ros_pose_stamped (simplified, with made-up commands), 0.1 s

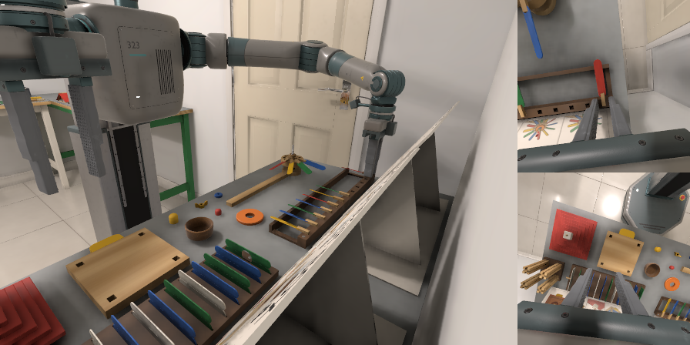R 443 -420 213, 0 0 -100, 0 100 0, 50. L 728 270 36, 0 0 -100, 16 99 0, 23. Base. Camera 809 -586 356, -45 81 -39, 87 49 2
right_pose: {position: {x: 0.4431, y: -0.4203, z: 0.2131}, orientation: {x: 0.000, y: 1.000, z: 0.000, w: 0.001}}
right_gripper: {position: 0.0497}
left_pose: {position: {x: 0.7276, y: 0.2697, z: 0.0358}, orientation: {x: -0.078, y: -0.997, z: 0.001, w: 0.001}}
left_gripper: {position: 0.0228}
base: {forward: 0.0000, left: 0.0000, turn_left: 0.000}

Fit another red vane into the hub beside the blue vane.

left_pose: {position: {x: 0.7281, y: 0.2703, z: 0.0357}, orientation: {x: -0.074, y: -0.997, z: 0.001, w: 0.002}}
left_gripper: {position: 0.0000}
base: {forward: 0.0000, left: -0.0001, turn_left: 0.000}
